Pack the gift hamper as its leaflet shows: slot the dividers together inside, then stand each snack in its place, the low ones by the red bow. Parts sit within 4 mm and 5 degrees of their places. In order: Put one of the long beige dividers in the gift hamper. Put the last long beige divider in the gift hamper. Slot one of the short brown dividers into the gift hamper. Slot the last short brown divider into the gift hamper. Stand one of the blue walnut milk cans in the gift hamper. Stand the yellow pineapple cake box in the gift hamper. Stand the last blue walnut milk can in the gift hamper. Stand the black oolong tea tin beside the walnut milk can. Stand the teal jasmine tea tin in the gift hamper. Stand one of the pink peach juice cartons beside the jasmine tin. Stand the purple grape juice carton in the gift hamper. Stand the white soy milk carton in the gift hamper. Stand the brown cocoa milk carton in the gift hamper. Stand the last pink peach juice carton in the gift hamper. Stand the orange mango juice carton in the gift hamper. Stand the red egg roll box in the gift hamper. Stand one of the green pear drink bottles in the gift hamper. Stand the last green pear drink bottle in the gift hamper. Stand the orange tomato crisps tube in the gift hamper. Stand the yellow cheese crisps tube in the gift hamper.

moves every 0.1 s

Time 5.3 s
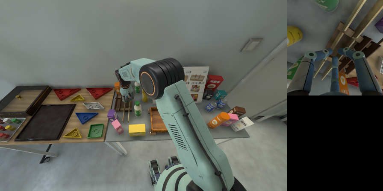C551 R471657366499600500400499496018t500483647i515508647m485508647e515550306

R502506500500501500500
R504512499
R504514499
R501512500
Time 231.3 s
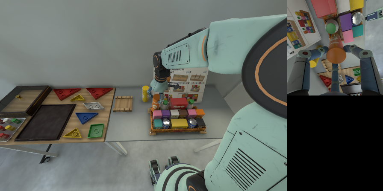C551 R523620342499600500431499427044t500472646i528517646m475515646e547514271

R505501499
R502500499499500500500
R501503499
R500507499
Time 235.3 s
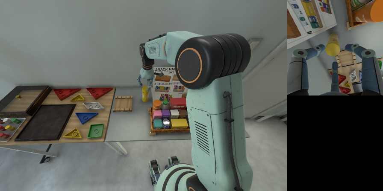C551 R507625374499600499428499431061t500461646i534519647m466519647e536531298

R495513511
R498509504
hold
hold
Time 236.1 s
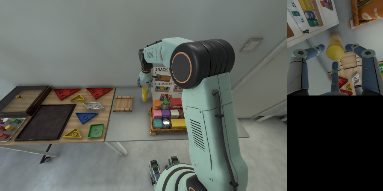C551 R506633376499600500428500431061t500461646i534519647m466519647e534535302

R500517499
R500510499
hold
hold
R500500500t500505500i496498500m505497500
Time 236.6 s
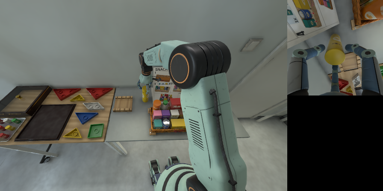C551 R506637376499600500428500431061t500462646i534519647m466519647e534537303

hold
Rt500505500i496498500
Rt500505500i496498500m505497500
Rt500505500i496498500m505497500
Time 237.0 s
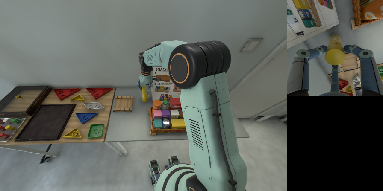C551 R506637376499600500428500431049t500468647i529517647m472516647e534537303

Rt500502500i496497500m505497500
Ri499499500m502499499
Rt500506498i493496497m508495497
Rt500512496i486493495m514492494
Rt500514495i483491493m518490492
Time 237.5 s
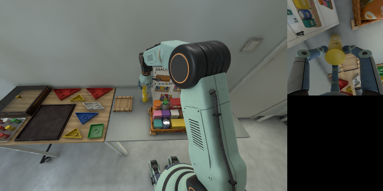C551 R506637376499600500428500431045t500470646i527516646m474515646e534537303

R500498500m517490493
R501488500
R504475499500501500500
R509462497500502500500
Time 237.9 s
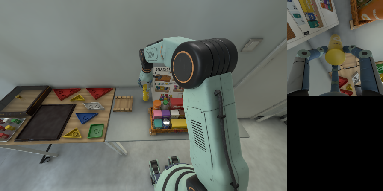C551 R507629375499600500427500432045t500470646i527516646m474515646e535535301

R514454495500502500500
R516452494500502500500
R519453494499503500500
R528461491499504500500
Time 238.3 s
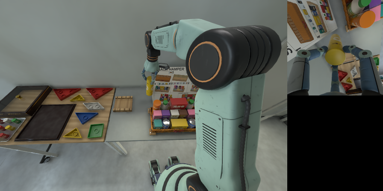C551 R515609373499600500424499435045t500470646i527516646m474515646e540527293

R538470487500505499500
R543476485500506499500
R545479484499507500500
R545480485499507500500
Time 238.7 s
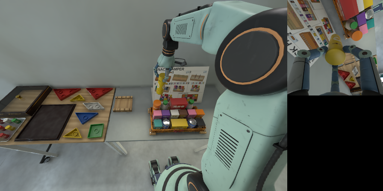C551 R534599366499600500418499442045t500470646i527516646m474515646e548520283

R545480485500507499500
R546480484500507499500
R546480484499507499500
R546483484499507499500
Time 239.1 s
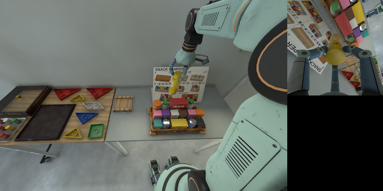C551 R555590359499600500413500452045t500470646i527516646m474515646e553515275

R546488484500507499500
R548494483500507499500
R549498483499507499500
R549501483499507499500
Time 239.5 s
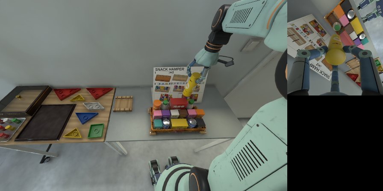C551 R576588352499600500408500461044t500470646i527516646m474514646e556513269

R549504484499507499500
R545511485500506499500i484490494m516492494
R540521486500506499500
R526534491500504499500
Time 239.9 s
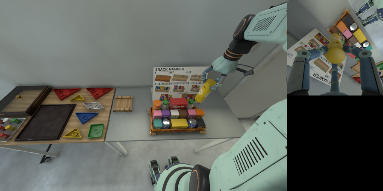C551 R594594346500600501405500470044t500470646i527516646m474513646e559513268

R514545495500502500500
R506550498i484489493m516494494
R502546499
R501535499500500499500
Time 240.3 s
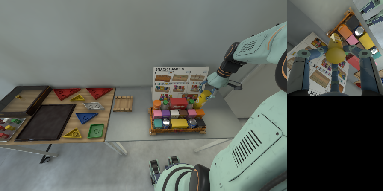C551 R597615345499600500404499471044t500470646i528515646m474514646e563515274

R500522500
R499511500
R500504500
R500501500
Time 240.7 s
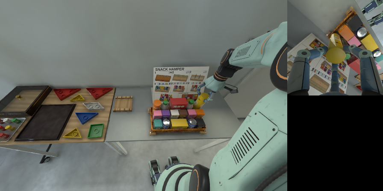C551 R597619345500600500404500471044t500470646i528515646m474514646e564516276

hold
hold
R497501499
R495502498499500501500
R496501498
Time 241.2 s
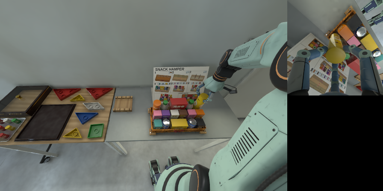C551 R596620344499600500404499471044t500470646i528515646m474514646e563516276

R498500499
R499503499
R499507499m516494494
R500508501
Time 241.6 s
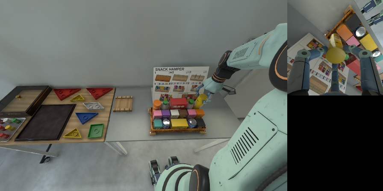C551 R595622344499600499404499471044t500470646i528515646m475514646e563516277

R500506502
R500507501
R500510500
R500515499
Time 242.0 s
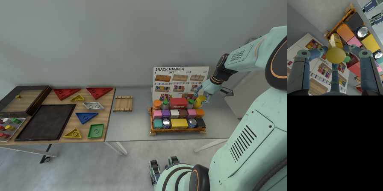C551 R595625344499600499404499471044t500470646i528515646m475514646e564517279

R500518499
R500517500
R500514500
R500510500
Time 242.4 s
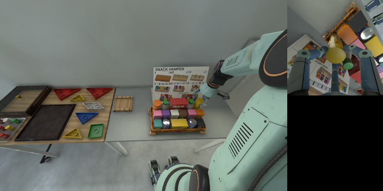C551 R595633344499600499404499471044t500470646i528515646m475514646e565519282

R500505500
hold
R500500500
hold
Ri483490493m516495494
Rt500509497i487493495m512496496
Rt500503499i495497499m504499499
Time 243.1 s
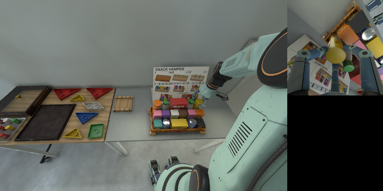C551 R595634344499600499404499471046t500470646i529516647m475515646e566520283

Rt500499500i501500500m499500500
Rt500497500i502501500m497501500
Rt500495500i504502500m496502500
Rt500494500i504503500m494504500
Ri502502500m495503500
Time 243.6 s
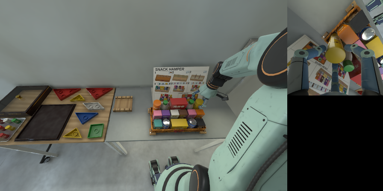C551 R595634344499600499404499471056t500464646i533518647m470517646e566520283

hold
R500499500
R500493500
R500486500
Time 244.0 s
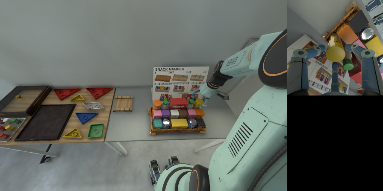C551 R595632344499600500404499471059t500462646i533519647m467519646e565519282

R500485500
R500488499
R500492500
hold
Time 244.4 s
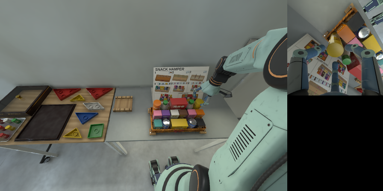C551 R595627344499600500404499471059t500462646i533519647m467519646e564518279

hold
hold
R500489500t500488500i510506500m489506500
R500476499t500476500i521512500m479512500
R501464495500501500500t500467500i530518500m470517500
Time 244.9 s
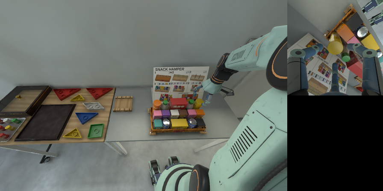C551 R595622344499600500404499471080t500451647i541523647m459524647e563517277

R502457489500502500500t500467500i527516500m473516500
R503459481501503499500t500481501i518511500
R503466475501503499500t500491500i510506499m490506499
R503478476500503499500t500496499
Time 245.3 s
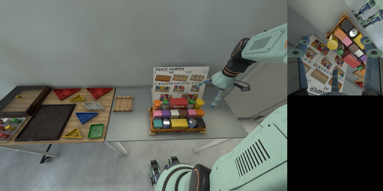C551 R596605336500600501403500475142t500420647i569540647m431540647e559512264

R502490482500503500500t500497499
R501498491
Rt500500501
R500500500t500501500
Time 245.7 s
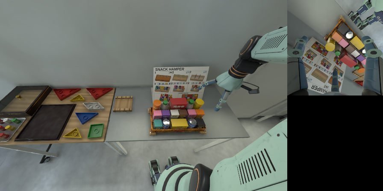C551 R597603331500600502403501478142t500417646i571541647m429541646e557511260

hold
hold
hold
hold
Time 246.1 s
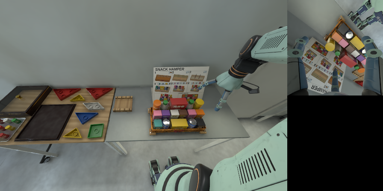C551 R597603331500600502403500478142t500418646i571541647m429541646e557511260

hold
hold
hold
hold
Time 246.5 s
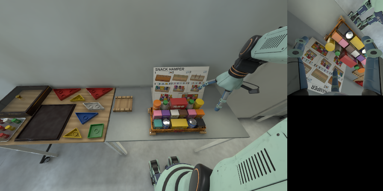C551 R597603332500600501403500478142t500418646i571541647m429541646e557511260

done
